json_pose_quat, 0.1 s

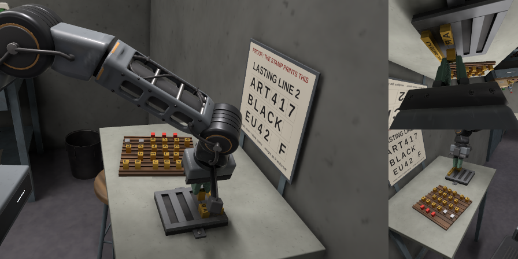R 599 56 934, -8 38 -92, -97 -23 -1, 15. Camera 512 -533 1369, 9 89 -45, 99 -6 8
{"arm": {"position": [0.599, 0.056, 0.934], "rotation": [0.127, -0.769, 0.607, 0.155], "gripper": 0.015}}

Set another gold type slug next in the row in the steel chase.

{"arm": {"position": [0.599, 0.055, 0.921], "rotation": [0.126, -0.772, 0.604, 0.155], "gripper": 0.000}}
